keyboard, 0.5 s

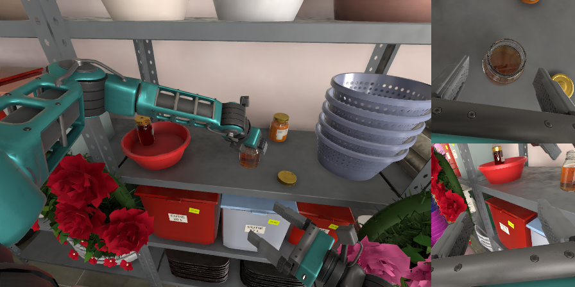R 117 396 263, -71 1 70, 70 -1 71, 94. L 105 356 515, 33 75 58, 87 0 -50, 94. Camera 1355, 0 56 83, 100 0 0

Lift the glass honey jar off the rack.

L> d14 f33 w24 q1
